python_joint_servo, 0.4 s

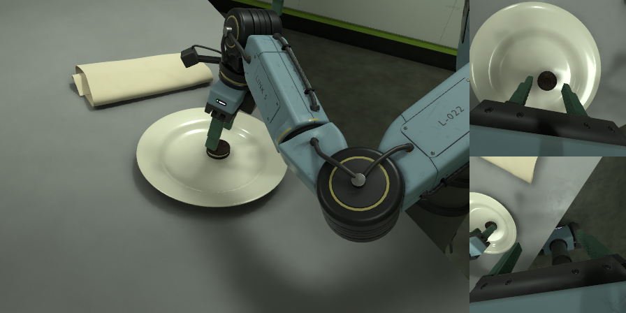R joints 90 9 -76 89 -90 104 -100, 421 21 225, 0 0 -100, 0 -100 0, 110. L joints 40 48 -42 112 54 -99 45, 441 274 55, 18 1 -98, 0 -100 -1, 58. Torso joints 203. Camera 210 873 557, 24 -72 -66, -92 -38 8
right.servo_j([1.571, 0.148, -1.320, 1.549, -1.576, 1.821, -1.741])
right.gripper.move(0.110)
left.servo_j([0.693, 0.834, -0.729, 1.960, 0.950, -1.736, 0.777])
left.gripper.move(0.058)
torso.move(0.203)

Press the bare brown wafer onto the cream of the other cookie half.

right.servo_j([1.570, 0.148, -1.322, 1.549, -1.577, 1.820, -1.742])
left.servo_j([0.833, 0.863, -0.747, 1.997, 1.072, -1.821, 0.826])
torso.move(0.204)
